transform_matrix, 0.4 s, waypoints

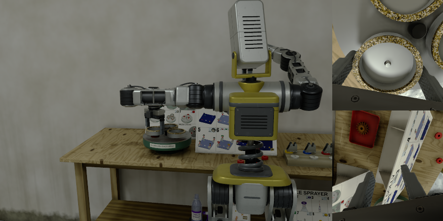R 531 -18 363, 1 0 -100, -90 -44 -1, 45. L 366 473 121, 0 0 -100, -57 -82 0, 99. Base. Camera -1278 110 594, 96 17 -21, 17 -98 -3
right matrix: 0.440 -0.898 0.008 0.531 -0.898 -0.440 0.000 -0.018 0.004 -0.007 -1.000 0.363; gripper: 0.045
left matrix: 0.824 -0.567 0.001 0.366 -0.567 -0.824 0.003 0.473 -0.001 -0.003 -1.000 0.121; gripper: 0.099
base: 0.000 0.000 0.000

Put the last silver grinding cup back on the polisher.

right matrix: 0.440 -0.898 0.008 0.530 -0.898 -0.440 0.000 -0.019 0.003 -0.007 -1.000 0.363
left matrix: 0.824 -0.566 0.001 0.365 -0.566 -0.824 0.004 0.473 -0.001 -0.004 -1.000 0.113; gripper: 0.089
